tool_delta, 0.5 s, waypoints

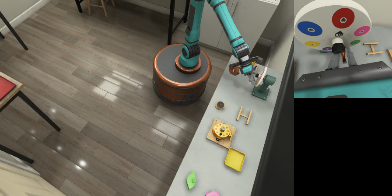R 660 1059 764, 45 66 -60, -46 -40 -79, 24. Base. Camera 1952, -3 85 52, 100 3 0

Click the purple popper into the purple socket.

R497478441502503451501
